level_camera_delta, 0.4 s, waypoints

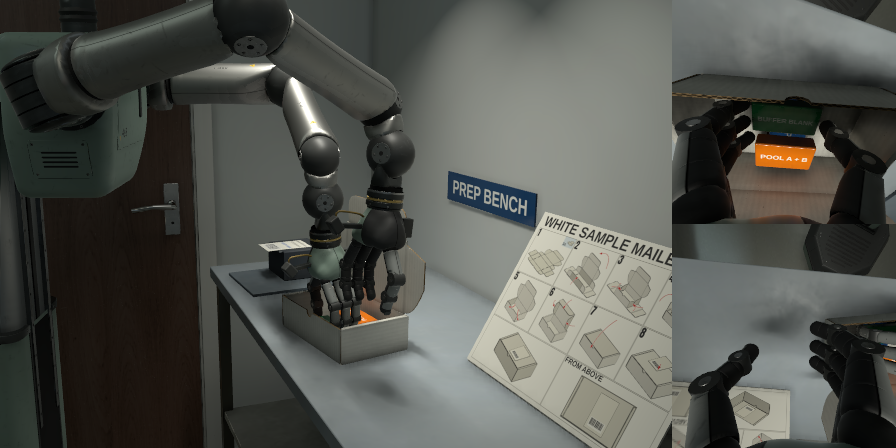R 60 357 1099, -11 99 -7, -50 0 87, 59, tips 0 -39 145, 23 38 147, 0 38 147, -23 38 146. L -9 461 1295, 6 100 3, -51 0 86, 81, tips 0 52 145, 23 -47 147, 0 -47 147, -23 -43 147. Base. Camera 1391, 0 21 98, 100 0 0

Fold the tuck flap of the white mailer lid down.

R500500500500500500501t500500500i500501500m500500500r500500500 L500477501500500500501t500499500i500498500m500498500r500494500 B500500500
